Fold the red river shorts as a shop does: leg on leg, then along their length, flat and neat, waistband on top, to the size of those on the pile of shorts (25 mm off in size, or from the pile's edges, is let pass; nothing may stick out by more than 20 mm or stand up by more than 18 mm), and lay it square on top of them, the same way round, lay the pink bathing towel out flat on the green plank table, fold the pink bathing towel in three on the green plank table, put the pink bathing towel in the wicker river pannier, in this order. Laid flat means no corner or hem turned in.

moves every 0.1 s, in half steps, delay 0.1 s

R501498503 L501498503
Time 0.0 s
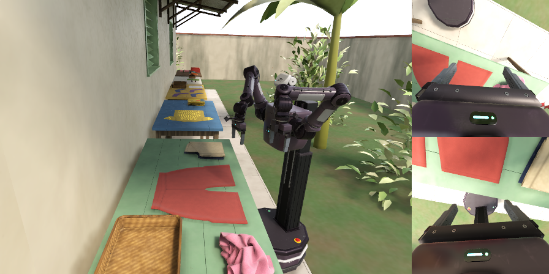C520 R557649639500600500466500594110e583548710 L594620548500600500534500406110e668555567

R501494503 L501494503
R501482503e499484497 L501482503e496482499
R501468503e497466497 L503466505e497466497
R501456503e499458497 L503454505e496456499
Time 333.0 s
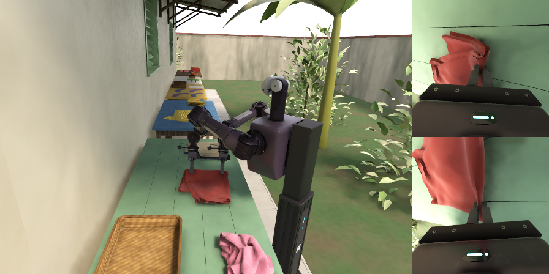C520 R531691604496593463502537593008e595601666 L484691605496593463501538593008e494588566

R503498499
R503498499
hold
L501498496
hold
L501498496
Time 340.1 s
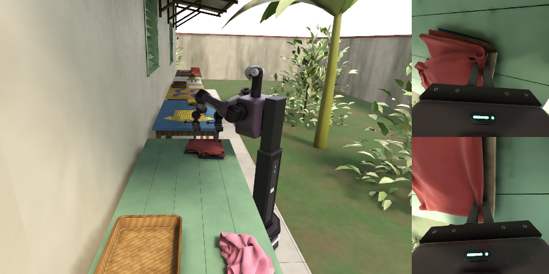C520 R531694750496592461499539592010e595603810 L484695750496592461499539592010e497593713

hold
R503512505507500498500 L501510503506500500504
R503514505509500499510 L501510504509500499510
R502514507513502500505 L502510507511502499505
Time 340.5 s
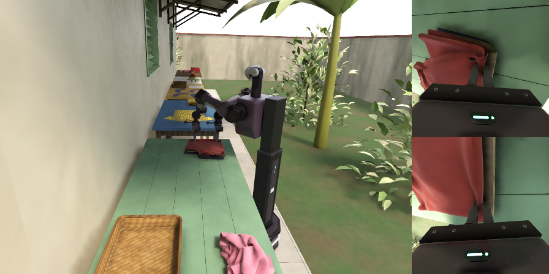C520 R531694750497592462499538592010e595603810 L484695750496593462499538593010e497593713

R503512511515500499517 L501510511513502500518
R504514514517500499500 L500510513515500499500
R502508513517500499522 L501504509517500499519
R504508514517500499500 L501504509517500499500
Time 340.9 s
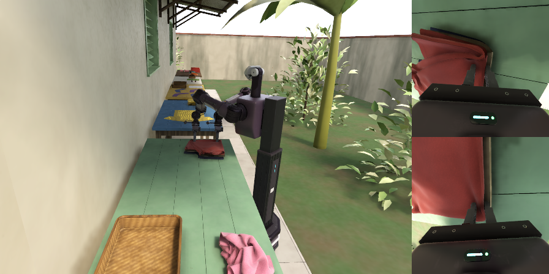C520 R531695752496595470500530595026e593602809 L484696752496595470499530595020e494592709

R503506509516500501517 L502504513517500499527
R503502509515500501500 L501502509515500501500
R502500507513500500504 L503500505513500500504
R502502507511500499500 L503500505511500499500
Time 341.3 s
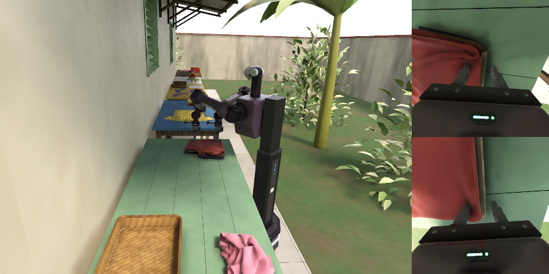C520 R531696755496598480500520598054e591600807 L484696755496598480500520598054e490591704

R503502505508500501500 L501502504506500500500
R503502505
hold
R501504503503500499500
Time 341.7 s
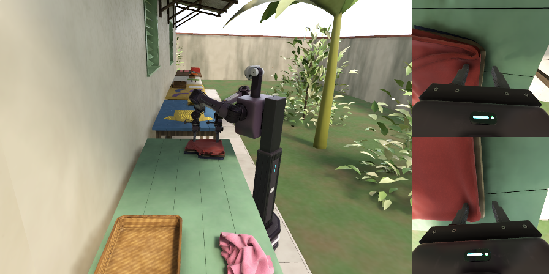C520 R531696755496599483500517599054e590598806 L484696755496599484499516599054e489590701

hold
hold
hold
R503494503 L502492501
R503482503504500499500 L502480501504500499500
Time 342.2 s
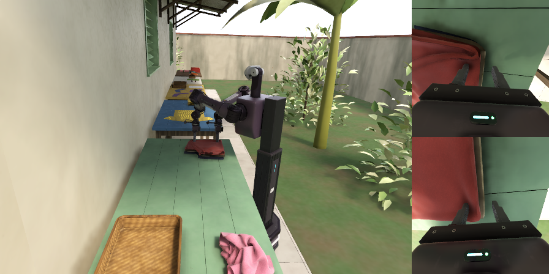C520 R531696755497599484500516599054e589598806 L484696755496599484500516599054e489590702

R502466501506500500500e496472492 L503466499506500500500
R500452494506500502500e499464491 L502454494506500500500
R501446492508500501500 L503446490506500500500
R501448490508500501500 L504448489506500500500
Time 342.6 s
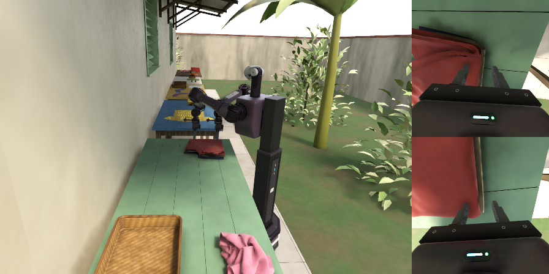C520 R531689756496599487500513599054e590593805 L483689756497599487500513599054e488586697

R499452485506500502500 L502450486506500500500
R497454482504500501500 L502454482504500499500
R495456477504500501500 L504456476505500497500e497474463
R493458468506500502500 L506456468505500497500
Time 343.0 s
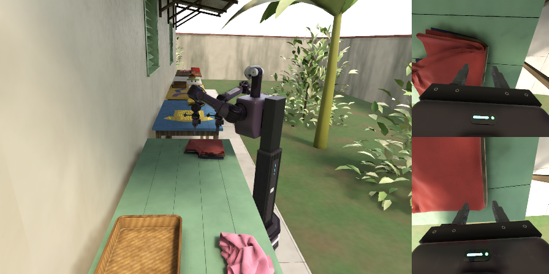C520 R530678753495600492500508600054e589587803 L484678753497600492500508600054e486580689

R493458462506500500500 L507458460505500497500
R493460458506500502500e476470469 L507460454505500497500
R491464451e478456459 L507464447
R490466448504498501500e476456452 L507466446503500499500
